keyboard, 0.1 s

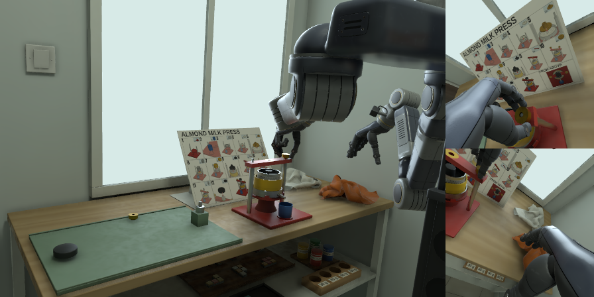R 504 230 1231, 0 100 0, -50 0 87, 96, tips 15 -12 123, 21 106 124, 4 106 125, -13 107 122, -28 104 102. L 246 244 1292, 0 100 0, 86 0 -51, 25, tips 15 -27 124, 24 -66 126, 6 -67 125, -10 -40 66, -21 -40 59. Base. Camera 452, 1 18 98, 100 -6 0

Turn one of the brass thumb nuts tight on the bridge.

L> x17 thumb 1 -11 -4 index -1 6 -2 middle -1 6 -2 ring 0 0 -2 little 0 0 -1
